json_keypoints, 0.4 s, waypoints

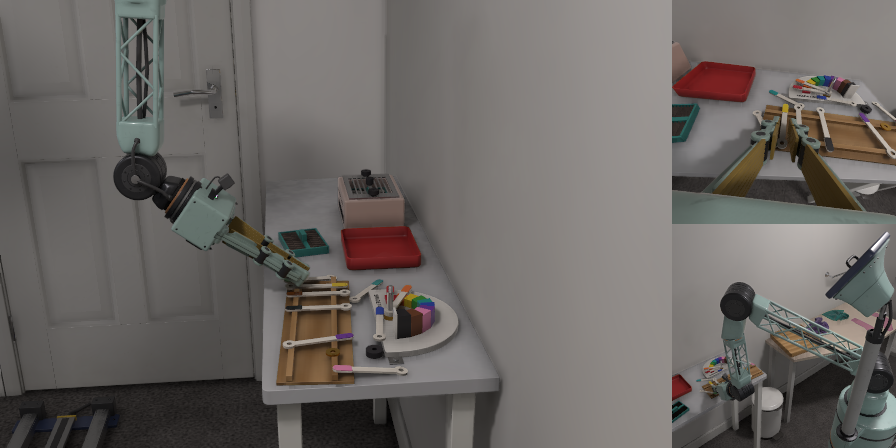R 737 361 52, 81 -6 -59, -7 -100 0, 18. Base. Camera 723 -995 649, 6 93 -35, 100 -8 -2
{"arm": {"points": [639.7, 368.6, 122.4, 737.9, 380.1, 51.8, 735.2, 342.6, 51.9]}, "base": [0.0, 0.0, 0.000]}

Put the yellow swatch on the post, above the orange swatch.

{"arm": {"points": [643.6, 368.4, 112.9, 741.8, 379.9, 42.4, 739.1, 342.5, 42.5]}, "base": [0.0, 0.1, 0.000]}
